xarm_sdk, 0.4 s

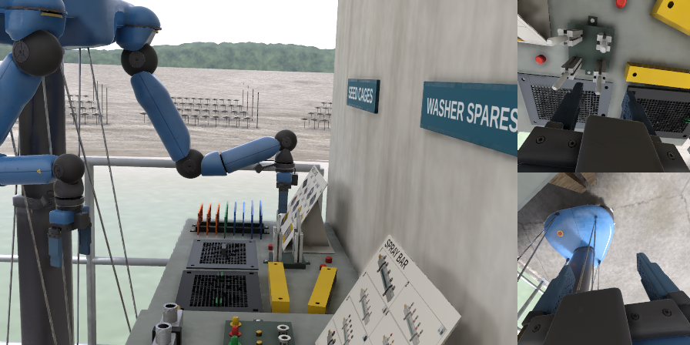R 164 -216 995, 0 0 -100, 0 -100 0, 94. L 505 418 1029, 0 0 -100, 34 -94 0, 60. Base. Camera 1091 -1287 1459, -36 92 -17, 93 37 4
right.set_servo_cartesian([164.0, -215.6, 995.0, 180.0, 0.0, 0.0])
right.set_gripper_position(850)
left.set_servo_cartesian([505.1, 418.4, 1029.0, 179.8, 0.0, 19.8])
left.set_gripper_position(541)
base.move(0.0, 0.0, 0.0)

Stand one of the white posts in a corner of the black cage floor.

right.set_servo_cartesian([164.9, -215.5, 994.9, 180.0, 0.0, 0.0])
left.set_servo_cartesian([493.2, 422.1, 1020.6, 179.8, 0.0, 23.1])
left.set_gripper_position(400)
base.move(0.1, -0.1, 0.0)
